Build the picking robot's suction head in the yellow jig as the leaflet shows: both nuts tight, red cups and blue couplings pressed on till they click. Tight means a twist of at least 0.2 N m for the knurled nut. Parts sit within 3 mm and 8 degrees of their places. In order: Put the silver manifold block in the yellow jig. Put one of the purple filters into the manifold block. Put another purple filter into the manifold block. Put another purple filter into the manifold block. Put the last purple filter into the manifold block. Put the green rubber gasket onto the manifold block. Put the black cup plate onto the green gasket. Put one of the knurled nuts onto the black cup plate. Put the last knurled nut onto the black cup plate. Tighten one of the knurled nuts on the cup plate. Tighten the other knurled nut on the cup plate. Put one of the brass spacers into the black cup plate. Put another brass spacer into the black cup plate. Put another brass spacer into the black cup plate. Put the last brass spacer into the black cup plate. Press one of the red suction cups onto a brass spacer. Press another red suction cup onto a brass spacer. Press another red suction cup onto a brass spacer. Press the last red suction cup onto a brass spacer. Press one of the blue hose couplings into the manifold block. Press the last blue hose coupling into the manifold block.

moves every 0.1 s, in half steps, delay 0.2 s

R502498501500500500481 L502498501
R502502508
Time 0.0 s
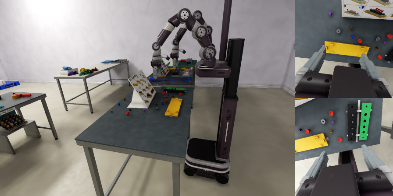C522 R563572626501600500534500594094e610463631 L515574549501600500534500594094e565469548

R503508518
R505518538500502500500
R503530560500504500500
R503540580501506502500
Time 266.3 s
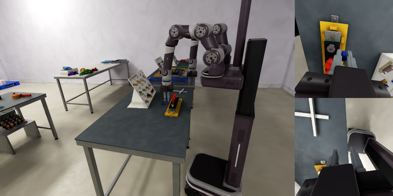C522 R600615610500600500599500484034e611490598 L534618523500600500406500533015e554495510

hold
hold
hold
hold
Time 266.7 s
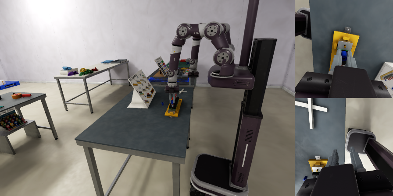C522 R601615607500600500599500489034e612490597 L539618517500600500404500528015e557495506

hold
hold
hold
hold
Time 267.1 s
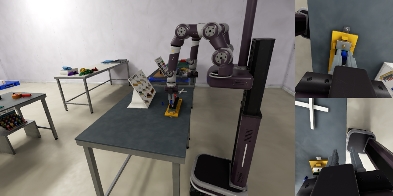C522 R600615607500600500599500489034e612490597 L538618517500600500404500528015e557494506

L500508500
L500518500
L501532502
L501542502500502500500
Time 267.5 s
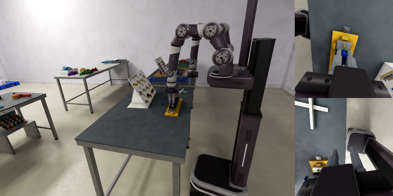C522 R600616607500600500599500489034e612490597 L538620517500600500404500528015e556496507

L501538502
L501524502
L502510499
hold
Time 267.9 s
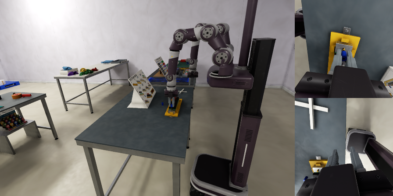C522 R600616607500600500599500489034e612490597 L538628518501600499404501529015e553503509

hold
hold
L502500499
hold
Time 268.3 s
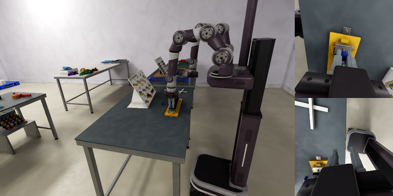C522 R600615607500600500599500489034e612490597 L538628518500600500404501529015e553503509

hold
hold
L501502498
L501506498
L501512498502500501500
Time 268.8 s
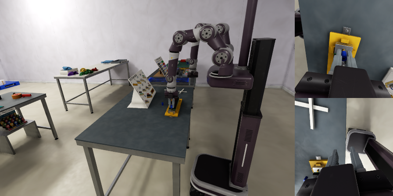C522 R600616607500600500599500489034e612490597 L538629518501600500404501529015e553504509

L501514498
L501510498
hold
hold
